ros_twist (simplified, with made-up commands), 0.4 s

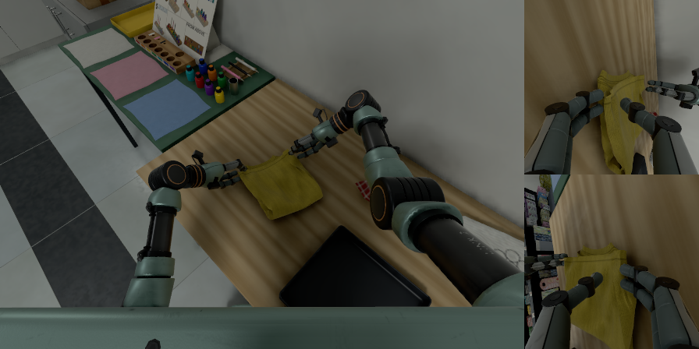R 615 -112 861, -7 67 -74, 39 -66 -64, 23, tips 0 -21 146, 12 20 146, -12 20 147. L 538 72 858, 47 -62 -63, 18 -62 76, 23, tips 0 21 146, 12 -19 147, -12 -19 147. Base. Head 0 57. Camera 124 0 1499, 54 0 -84, 0 -100 0

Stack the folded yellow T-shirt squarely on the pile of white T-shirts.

right_twist: {linear: {x: -0.005, y: -0.011, z: 0.015}, angular: {x: 0.00, y: 0.00, z: 0.00}}
right_gripper: {position: 0.024}
right_thumb: {thumb_x: 0.000, thumb_y: 0.000, thumb_z: 0.000}
right_index: {index_x: 0.000, index_y: 0.000, index_z: 0.000}
right_middle: {middle_x: 0.000, middle_y: 0.000, middle_z: 0.000}
left_twist: {linear: {x: -0.006, y: 0.009, z: 0.015}, angular: {x: 0.00, y: 0.00, z: 0.00}}
left_gripper: {position: 0.023}
left_thumb: {thumb_x: 0.000, thumb_y: 0.000, thumb_z: 0.000}
left_index: {index_x: 0.000, index_y: 0.000, index_z: 0.000}
left_middle: {middle_x: 0.000, middle_y: 0.000, middle_z: 0.000}
cmd_vel: {linear: {x: 0.000, y: 0.000}, angular: {z: 0.000}}
head: {pan: 0.00, tilt: 0.00}
